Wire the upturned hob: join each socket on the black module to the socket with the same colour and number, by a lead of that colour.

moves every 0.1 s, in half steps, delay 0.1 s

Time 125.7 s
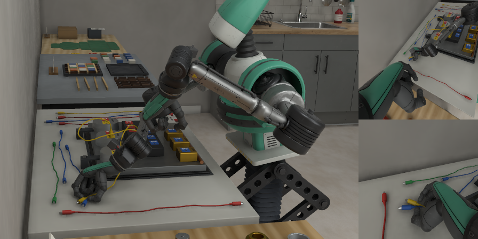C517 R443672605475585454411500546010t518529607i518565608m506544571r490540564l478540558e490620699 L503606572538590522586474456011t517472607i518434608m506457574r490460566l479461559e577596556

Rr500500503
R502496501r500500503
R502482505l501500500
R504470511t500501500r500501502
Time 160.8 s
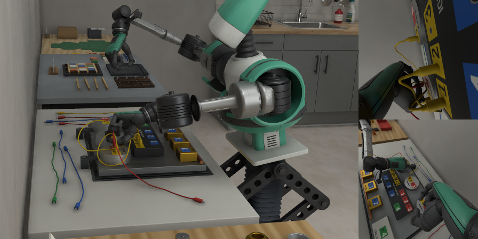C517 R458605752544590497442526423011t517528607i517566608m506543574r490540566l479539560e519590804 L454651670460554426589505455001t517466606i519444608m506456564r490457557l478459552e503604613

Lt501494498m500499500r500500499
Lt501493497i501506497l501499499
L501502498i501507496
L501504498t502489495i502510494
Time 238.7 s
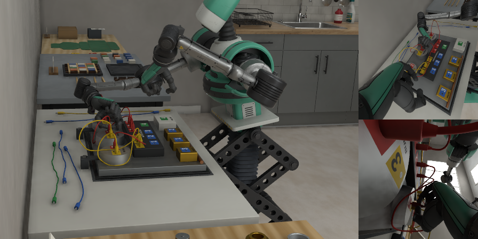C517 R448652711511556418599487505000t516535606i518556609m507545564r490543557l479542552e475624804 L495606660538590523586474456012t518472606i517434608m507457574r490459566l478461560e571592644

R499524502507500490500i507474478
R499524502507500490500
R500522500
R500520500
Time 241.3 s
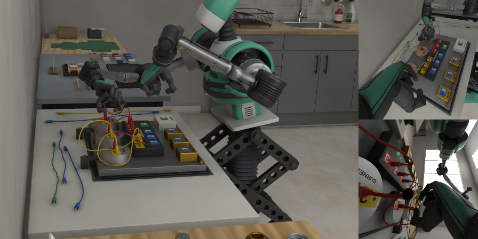C517 R445636724493566425596483477011t518528606i517566608m507543574r490540566l479539559e473626826 L495606660538589523586474456012t518472606i517434608m507457574r490459566l478461560e571592644

R478438538522570491500e499474587
R469448552522574489500e499462585
R461462563520574483500e503462578
R457470568517576480500
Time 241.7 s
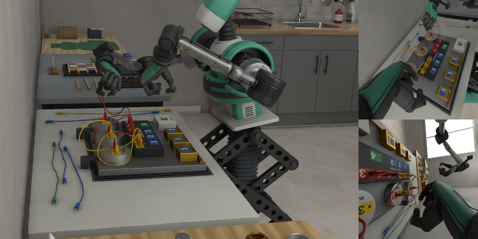C517 R438625735464578449569485429011t518528606i517566608m507543574r490540566l479539559e473619843 L495606660538589523586474456012t518472606i517434608m507457574r490459566l478461560e571592644

R454478569516578477500
R453482570514578476500
R452488572509578473500
R454492573506578471500
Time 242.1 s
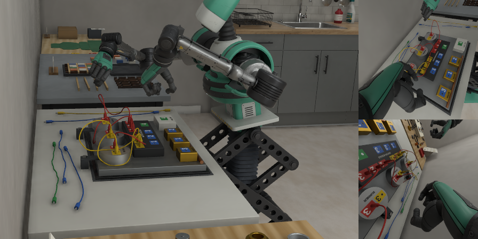C517 R427622751458589482516487402011t518528606i517566608m507543574r490540566l479539559e474612853 L495606660538589523586474456012t518472606i517434608m507457574r490459566l478461560e571592644

R454496573501578471500
R451496574498578472500
R451502574494578472500
R451504574491580473500
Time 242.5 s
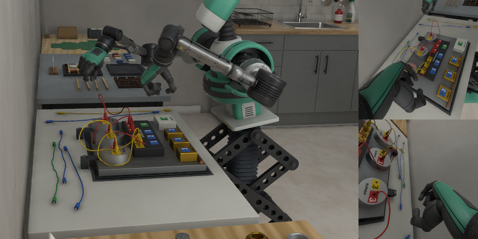C517 R417622768473596501457489410011t518528606i517566608m507543574r490540566l479539559e476609858 L495606660538589523586474456012t518472606i517434608m507457574r490459566l478461560e571592644

R453508575486580475500e507490517
R453510575482580478500
R453514575480580481500
R454516573477580484500
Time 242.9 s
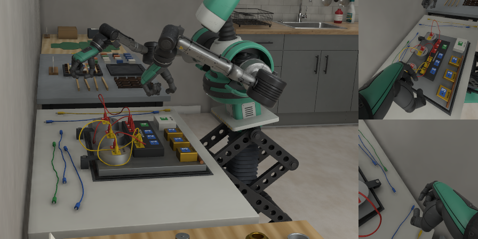C517 R407624784490600501413492451011t518528606i517566608m507543574r490540566l479539559e477608862 L495606660538589523586474456012t518472606i517434608m507457574r490459566l478461560e571592644

R457522572475580487500
R458528570473578491500
R458532569471580494500
R459538567471580499500e509512509
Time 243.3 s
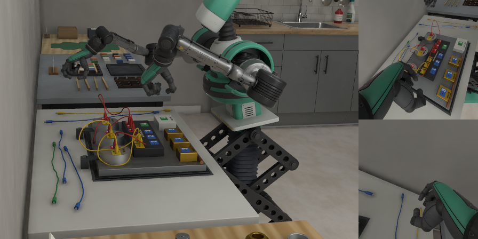C517 R398630798493599485401495510011t518528606i517566608m507543574r490540566l479539559e480611864 L495606660538590523586474456012t518472606i517434608m507457574r490459566l478461560e571592644

R461544563473580504500
R464550558474580507500
R469560552474582511500
R472566546477582515500
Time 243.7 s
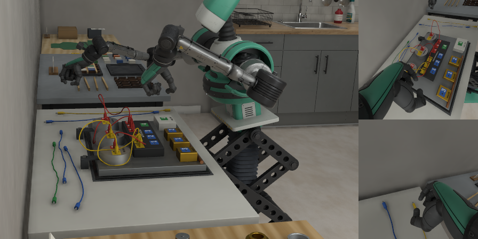C517 R390640811476594475424497565011t518528606i517566608m507543574r490540566l479539559e481616864 L495606660538590523586474456012t518472606i517434608m507457574r490459566l478461560e571592644

R477576537479580519500
R481582529484576519500e494538459
R486586518490558515500e495534462
R492580512495536511500
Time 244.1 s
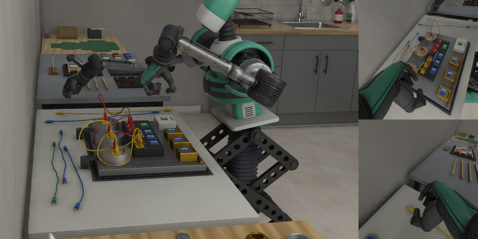C517 R384657818452586483467500594011t518528606i517566608m507543574r490540566l479539559e480623857 L495606660538590523586474456012t518472606i517434608m507457574r490459566l478461560e571592644

R496564507497518505500
R499538502
R500518500
R500506500502500501500
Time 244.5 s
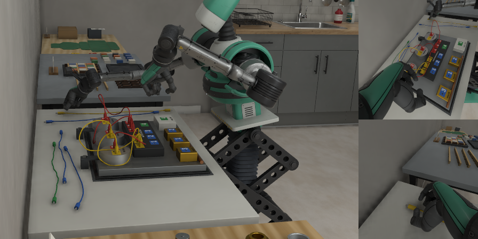C517 R384666819449585486474500597011t518528606i517566608m507543574r490540566l479539559e481627854 L495606660538590523586474456012t518472606i517434608m507457574r490459566l478461560e571592644

hold
hold
hold
R499502497498502499500
R496504496498504499500
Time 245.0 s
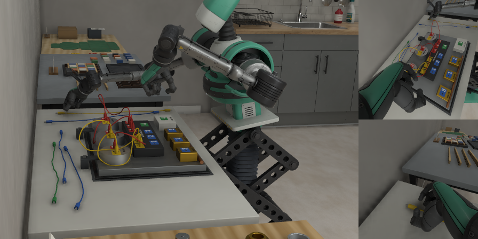C517 R384667819449585487475499597011t518528606i517566608m507543574r490540566l479539559e481628854 L495606660538589523586474456012t518472606i517434608m507457574r490459566l478461560e571592644

R493506496500504500500
R493508496500504500500
R494508495498504499500
R495506497
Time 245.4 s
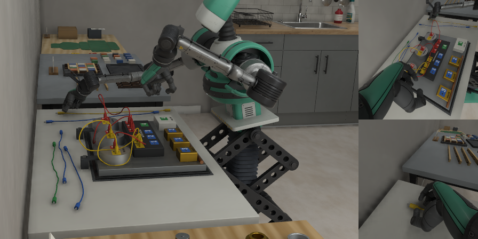C517 R382668818449585488478500597011t518528606i517566608m507543574r490540566l479539559e480628851 L495606660538589523586474456012t518472606i517434608m507457574r490459566l478461560e571592644

R496506498500502500500
R498510499
R500510500
R500510500
